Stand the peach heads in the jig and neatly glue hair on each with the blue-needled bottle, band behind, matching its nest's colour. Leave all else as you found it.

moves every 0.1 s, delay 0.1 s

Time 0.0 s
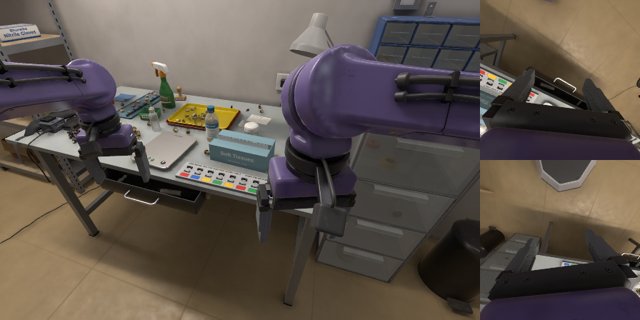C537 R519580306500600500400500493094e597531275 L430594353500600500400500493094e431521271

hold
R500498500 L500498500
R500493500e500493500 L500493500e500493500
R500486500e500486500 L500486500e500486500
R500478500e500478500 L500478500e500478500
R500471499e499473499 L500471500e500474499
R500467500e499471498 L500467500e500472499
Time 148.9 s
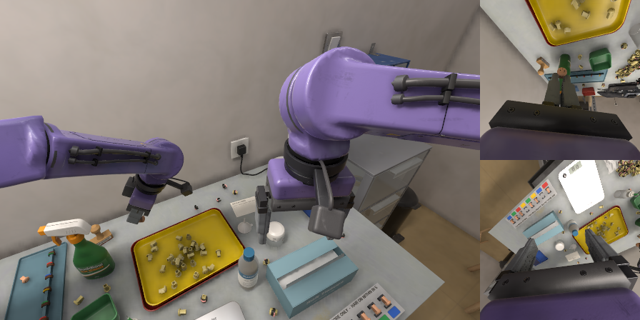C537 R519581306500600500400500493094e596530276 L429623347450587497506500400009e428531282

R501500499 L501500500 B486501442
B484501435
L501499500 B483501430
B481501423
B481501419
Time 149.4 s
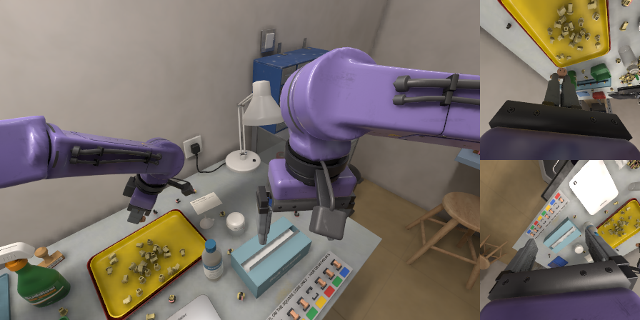C537 R519581306500600500400500493094e595530277 L429623347450587497506500400009e428531282

B480502415
B479502412
L501500500 B478502411
B478502412
R500499499 B479502412
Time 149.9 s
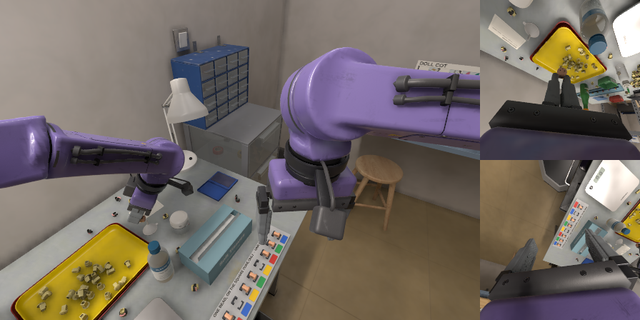C537 R519581306500600500400500493094e595530278 L429623347450587497506500400009e427531282

B479502413
B480502416
B480502419
B482502424
B483501429
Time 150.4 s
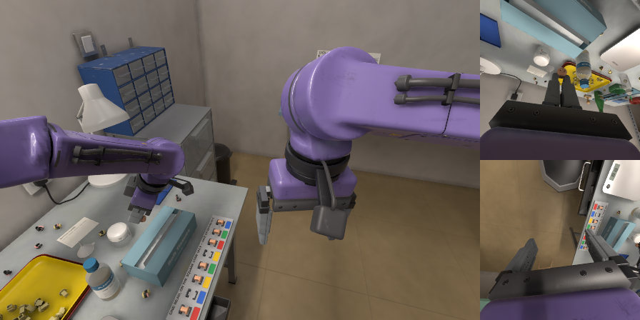C537 R519581306500600500400500493094e595531278 L429623348450587497506500400009e428531282

R499500500 B485501436
L498500500 B486501442
B488501448
R499500500 B490501457
B492501466
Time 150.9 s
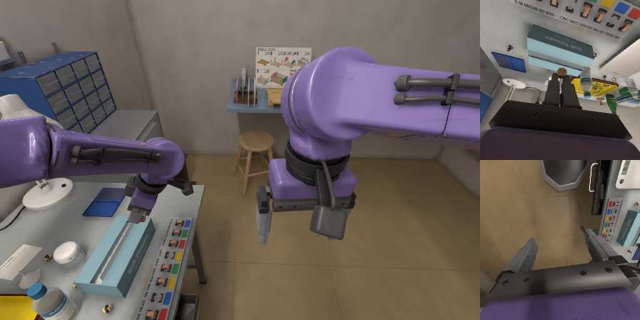C537 R519581306500600500400500493094e596531276 L429622347450587497506500400009e428531282

L498501500 B494501475
L498501500 B496501484
R498500501
L499500500
L499500500
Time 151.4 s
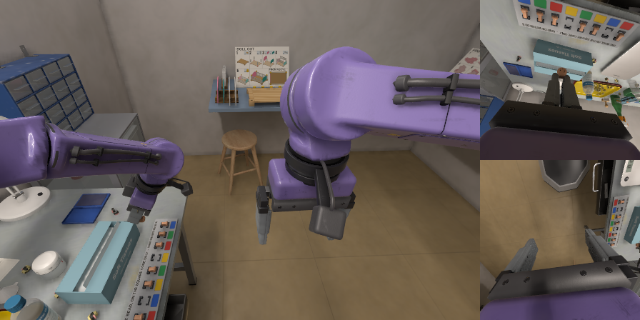C537 R519581306500600500400500493094e597530274 L429623347450587497506500400009e429531283

hold
hold
L500501499 B500500500
L501511499
L501525499
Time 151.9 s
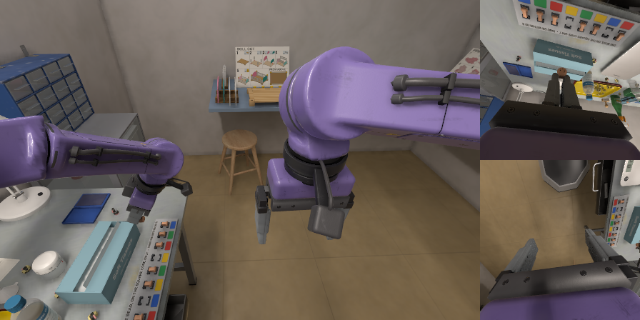C537 R519581306500600500400500493094e596530274 L429623347450587497506500400009e429531283

L502546499500501500500
L502564499
L503576498500502500500
L503578497
L503568497500502500500
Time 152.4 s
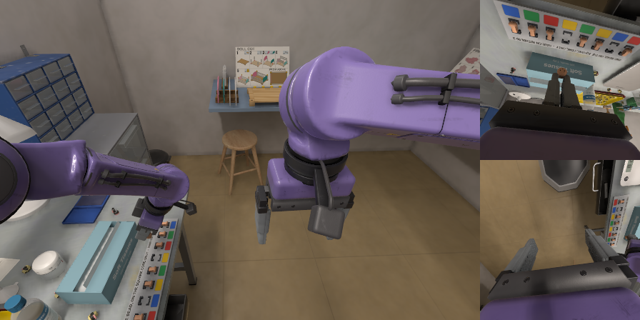C537 R519581306500600500400500493094e596530274 L430643347450587497505500400009e433538289

L502553498
L501532499
L501516499501501499500
hold
hold
